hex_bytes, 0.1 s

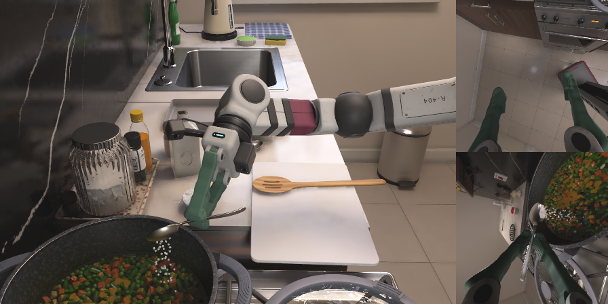R -46 355 443, -33 45 -83, 13 89 43, 5. L 672 212 109, -30 91 -28, -44 13 89, 100. Camera 542, -1 50 87, 100 1 0

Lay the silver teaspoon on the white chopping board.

8018088008A87ED888FFF800800800800800800000
